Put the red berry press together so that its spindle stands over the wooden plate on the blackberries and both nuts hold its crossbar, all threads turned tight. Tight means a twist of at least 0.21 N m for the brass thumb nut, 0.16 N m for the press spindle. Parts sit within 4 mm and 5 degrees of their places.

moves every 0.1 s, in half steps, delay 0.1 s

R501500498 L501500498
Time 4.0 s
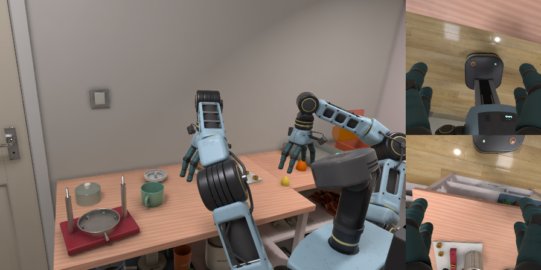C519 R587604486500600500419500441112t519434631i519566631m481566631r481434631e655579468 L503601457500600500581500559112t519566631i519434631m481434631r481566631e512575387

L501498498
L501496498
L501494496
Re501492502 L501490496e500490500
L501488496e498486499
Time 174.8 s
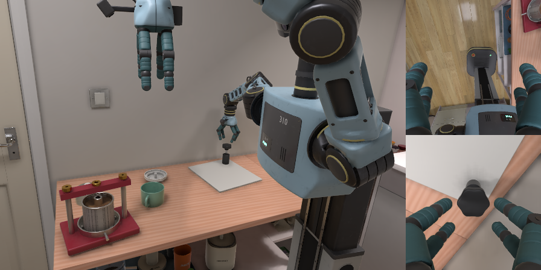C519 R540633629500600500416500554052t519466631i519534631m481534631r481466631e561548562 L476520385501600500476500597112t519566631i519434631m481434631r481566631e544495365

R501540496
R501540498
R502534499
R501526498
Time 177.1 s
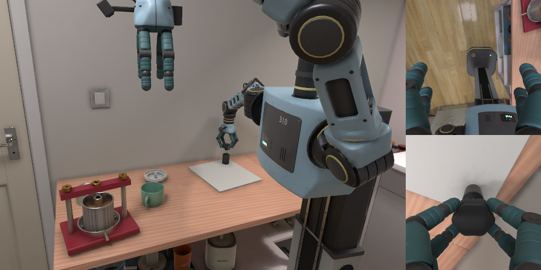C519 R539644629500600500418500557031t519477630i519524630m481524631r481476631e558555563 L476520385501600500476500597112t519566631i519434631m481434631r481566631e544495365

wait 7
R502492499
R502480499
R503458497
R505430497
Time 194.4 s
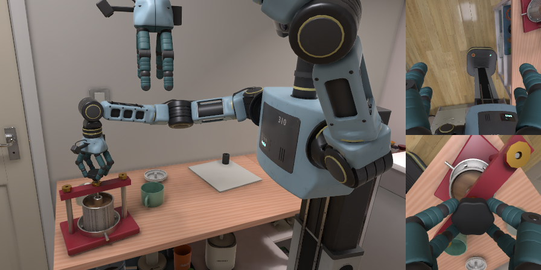C519 R413614472500600500410500544032t519475630i519523630m481522630r481476630e482569505 L476519385501600500476500597112t519566631i519434631m481434631r481566631e544494366

R507500498500652500500
R505500497499652502500
R505500497499652502500
R505500497498650501500
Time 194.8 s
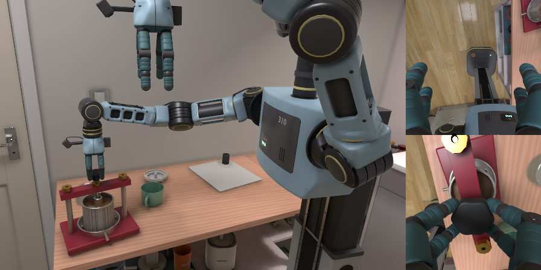C519 R413614472500600500477500597032t519475630i519523630m481522630r481476630e483570504 L476520385501600500476500597112t519566631i519434631m481434631r481566631e544494365

R505500497498650499500e501506490
R505500497498644499500
R505500497500604500500
hold
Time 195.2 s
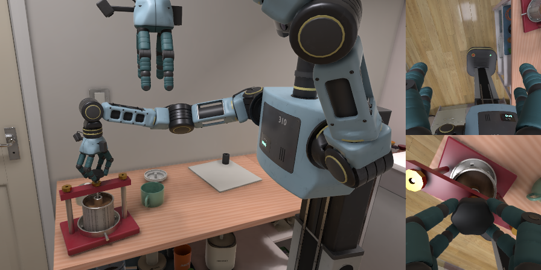C519 R413614472500600500559500581032t519475630i519523630m481522630r481476630e483572503 L476519385501600500476500597112t519566631i519434631m481434631r481566631e544494365

hold
hold
hold
Rt499515495i501474489m501475489r501527489
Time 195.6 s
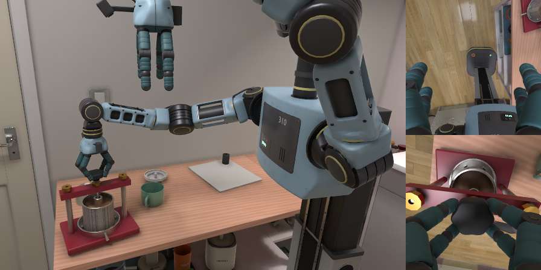C519 R413614472500600500577500564032t519475630i519523630m481522630r481476630e483572502 L476520385501600500476500597112t519566631i519434631m481434631r481566631e544494366

R504498499499494502500t500505499i500491498m500491498r500510498
R504498499499484502500t500499500i500501500m500501500r500499500
R502498499500468500500t500497500i500503500m500503500r500497500
R502500499500430500500t500496500i500505500m500505500r500496500
R503500497502392501500t500493501i500508500m500510500r500493500
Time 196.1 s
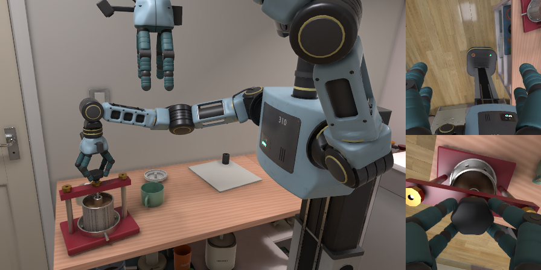C519 R413614472500600500569500572038t519472630i519526631m481525630r481473631e483573503 L476519385501600500476500597112t519566631i519434631m481434631r481566631e544494365

R504500499502364501500t499493501i500509500m500511500
R504498499500354500500t499497501i500506501m500507501
R504498501500350500500i500502500m500502500r500498500
R502496501500350500500e496482505
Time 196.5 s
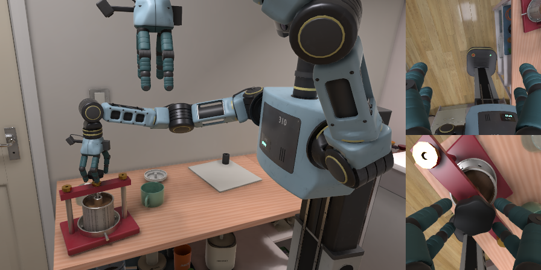C519 R414614472500600500501500600052t518466631i519534631m481534631r481467631e483572503 L476520384501600500476500597112t519566631i519434631m481434631r481566631e544494366

R502498501500350500500i500499500m500499500
R504498501500350500500
R504498499500350500500
R504498499500350500500
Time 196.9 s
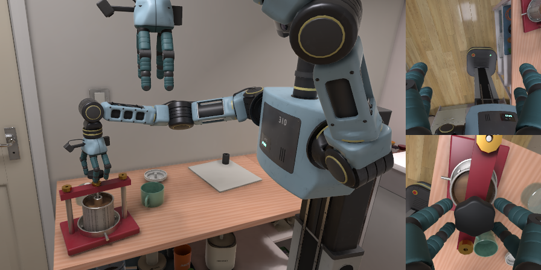C519 R413614472500600500424500565051t518467631i519534631m481534631r481467631e482569505 L476519384501600500476500597112t519566631i519434631m481434631r481566631e544494366

R502498499500350500500
R504498501500350500500
R502498501500350500500
R504498499500350500500e496484501
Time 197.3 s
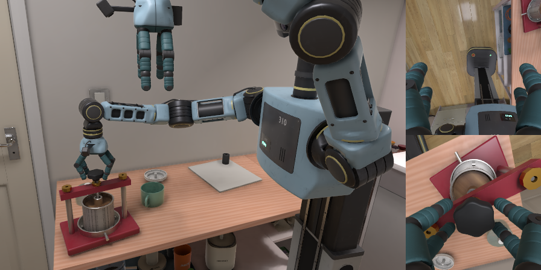C519 R413614472499600500401499484051t518467631i519534631m481534631r481467631e482568506 L476520384501600500476500597112t519566631i519434631m481434631r481566631e544494366

R502498499500350500500
R504498499500352500500
R504498499500350500500
R504498499502350501500
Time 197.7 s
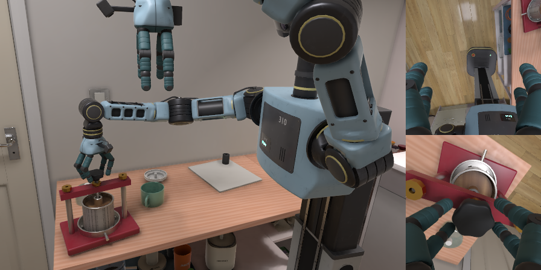C519 R413614472500600500448500414051t518467631i519534631m481534631r481467631e482566507 L476520384501600500476500597112t519566631i519434631m481434631r481566631e544494365

R502498499502350501500
R502498499502350501500
R502498501500350500500
R504498501500350500500
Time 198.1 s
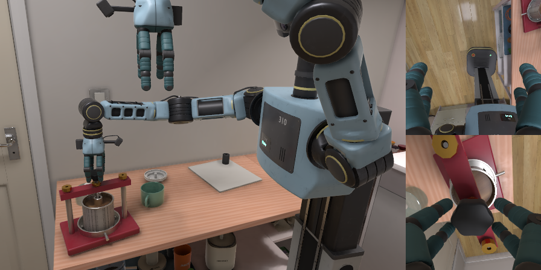C519 R413614472499600500532500405051t518467631i519534631m481534631r481467631e482566507 L476519384501600500476500597112t519566631i519434631m481434631r481566631e544494365

R504498501500350500500e498488499
R504498499502358501500
R504498499502398501500
hold
